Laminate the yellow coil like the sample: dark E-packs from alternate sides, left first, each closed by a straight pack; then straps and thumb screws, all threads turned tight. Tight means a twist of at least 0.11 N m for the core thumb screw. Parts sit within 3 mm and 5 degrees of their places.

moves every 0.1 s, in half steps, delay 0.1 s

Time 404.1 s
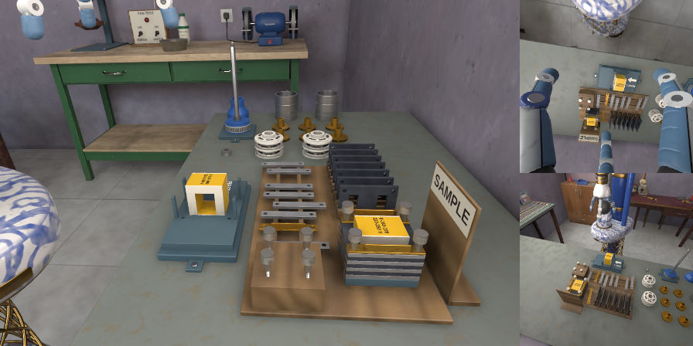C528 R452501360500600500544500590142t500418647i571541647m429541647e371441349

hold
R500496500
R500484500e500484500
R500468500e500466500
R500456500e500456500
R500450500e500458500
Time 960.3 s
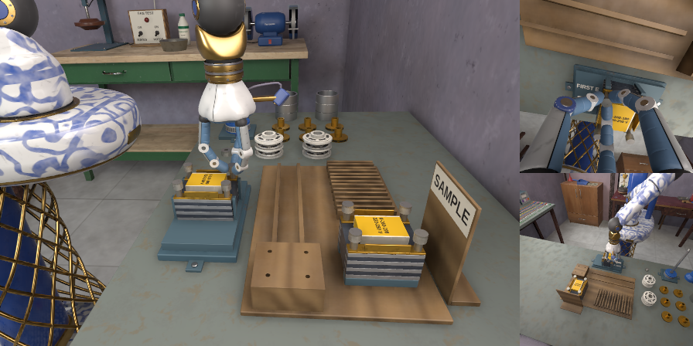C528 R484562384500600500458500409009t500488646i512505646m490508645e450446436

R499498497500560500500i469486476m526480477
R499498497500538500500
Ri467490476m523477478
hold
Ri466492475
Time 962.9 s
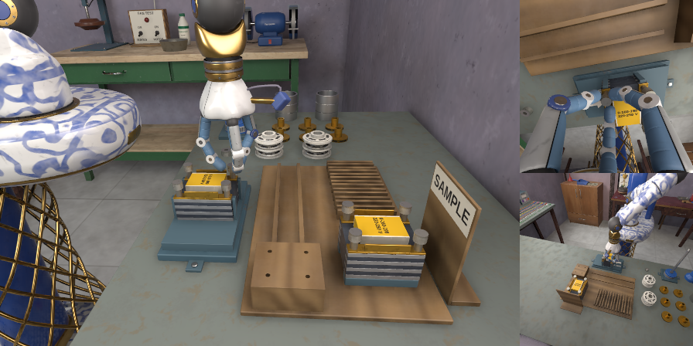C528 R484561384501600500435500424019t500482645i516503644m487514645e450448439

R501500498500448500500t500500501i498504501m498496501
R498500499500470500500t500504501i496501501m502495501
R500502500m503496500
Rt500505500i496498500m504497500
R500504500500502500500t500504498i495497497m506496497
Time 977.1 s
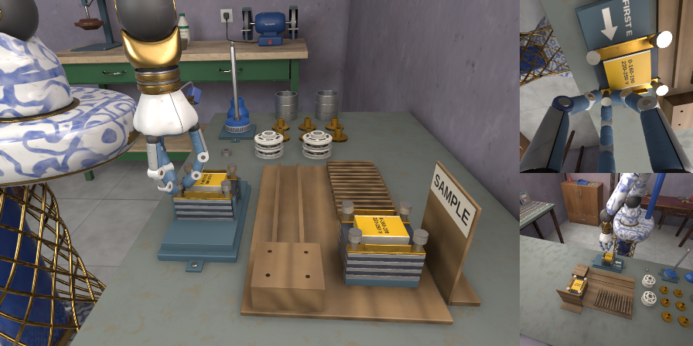C528 R463562369500600500566500425014t500485647i513507647m488507647e443432411

R500500500500504500500t500512493i485491490m514492490
R501500498500504500500t500518488i477487483m522487483
R501500498500504500500t500516490i479488486m520488486
Rt500517490i479488486
Rm520489486
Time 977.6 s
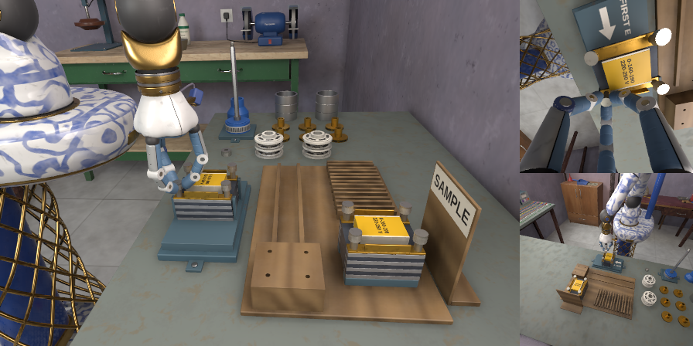C528 R463562369500600500564500423010t500487646i511506645m489506645e443432411

hold
Rt500519489i477487483m523487483
R500498500500506500500t500523486i473484479m527485479
R500498500500528500500t500524485i471484477m528484477
R500498500500550500500t500521487i474485480m525486481
R500498500500560500500t500516491i479489486m519488487
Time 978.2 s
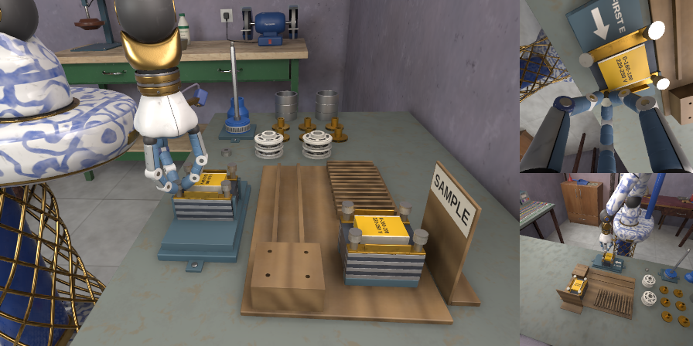C528 R462562369500600500547500412009t500487646i512505645m491507645e444433413

R500498500500558500500t500519489i475489483m521486484
R501498498500536500500t500521487i472488480m523484481
Rt500524485i469486476m525482478
R501498498500502500500
Ri469487476
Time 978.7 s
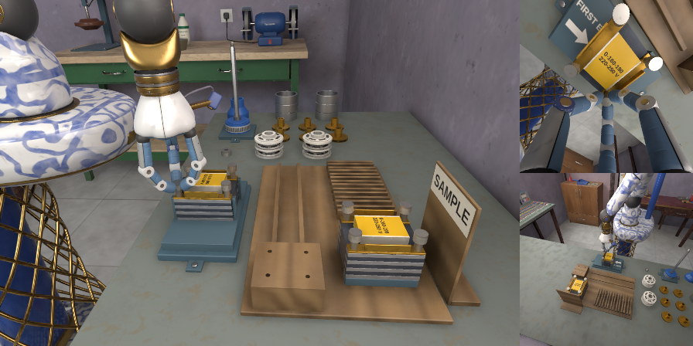C528 R462562369500600501521500402009t500487645i513504645m491507645e445434415

R501498498500504500500
R501498498500522500500
R501498498500542500500m524481479
R501498498499552502500e509512524
R501498498499550502500
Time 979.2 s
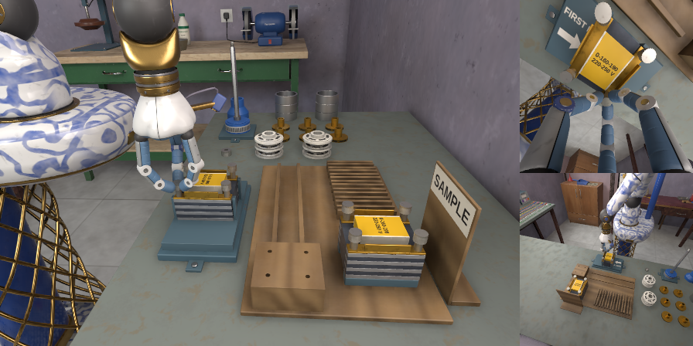C528 R462562369500600501500501400009t500487645i513504645m492507645e446435416

R503498499498530499500i468488476
hold
R501498498500502500500
Rt501523485i468489476m523480479
hold
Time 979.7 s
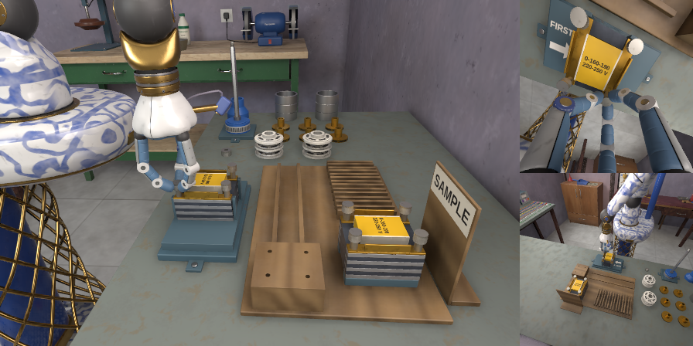C528 R462562369500600500481500402009t500487645i513504645m492507645e447436419

R501498498500504500500
R501498498500518500500
R501498498500534500500
R501498498500542500500t501523485i467490476m523479479
R501498498500540500500e507512519
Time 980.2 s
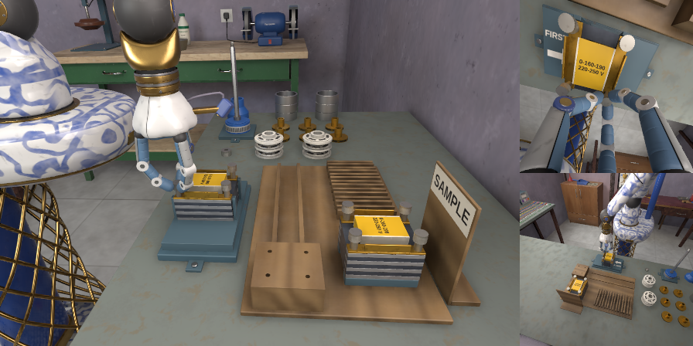C528 R462562370501600500461501408009t500487645i512504645m491507645e448437420

R501498498500526500500
hold
Rt501523485i467491476m522478479
hold
R502496497t501518490i475489484m519486486
R502494497500504500500t500506497i490497496m506494496
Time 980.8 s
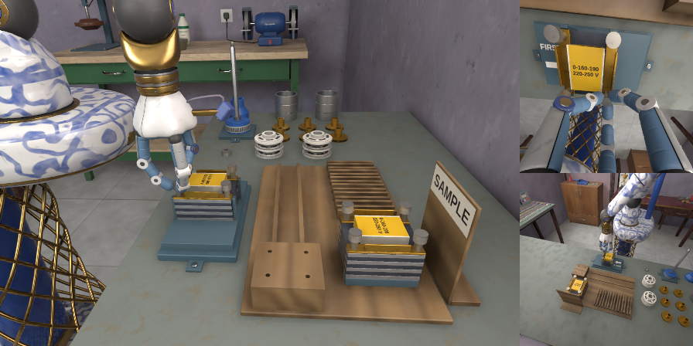C528 R462562370501600500451501413009t500487645i513505645m491507645e448439422

R502494497498506499500t500499500i500501500m499500500
R502494497498506499500t500499500i501501500m499500500
R501496498500502500500t500499499m499500499
R500498500500480500500t500499499i502501500m499500499
R500498500500454500500t500498499i503502500m499501499
